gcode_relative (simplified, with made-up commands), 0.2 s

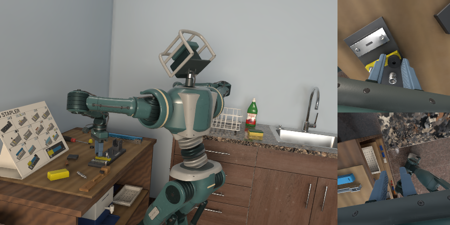R 356 -299 182, 0 0 -100, -86 -50 0, 25. L 352 283 56, 0 0 -100, 98 -19 0, 31. Base. Camera -863 1128 577, 65 -73 -19, -73 -68 9

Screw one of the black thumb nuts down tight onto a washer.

T2 G91 G1 X-0.3 Y-0.3 Z0.6 A0.0 B0.1 C23.0 S31.5
